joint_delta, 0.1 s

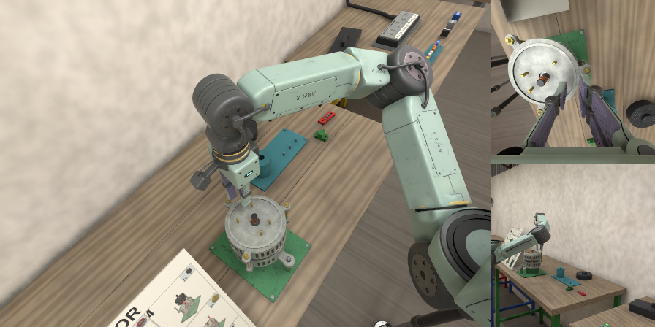R joints 34 116 -67 108 -58 102 -9, 582 192 203, 0 1 -100, 100 2 0, 20. Torso joints 618. Base. Camera 311 326 700, 53 -31 -79, -61 -79 -10

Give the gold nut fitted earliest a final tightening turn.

R548499529548522498678500 B500500500
